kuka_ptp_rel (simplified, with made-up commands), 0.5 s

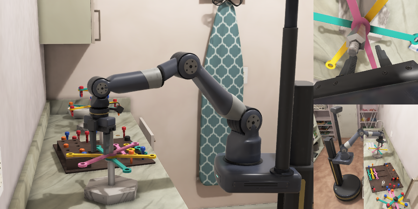R joints -25 55 41 1 84 -31, 620 259 183, 1 2 -100, -83 56 0, 48. Torso joints 594. Base. Camera 415 1727 633, 0 -98 -19, -100 0 0

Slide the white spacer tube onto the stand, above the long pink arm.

PTP_REL {A1 6.29, A2 -0.21, A3 -4.04, A4 1.46, A5 1.47, A6 2.71}
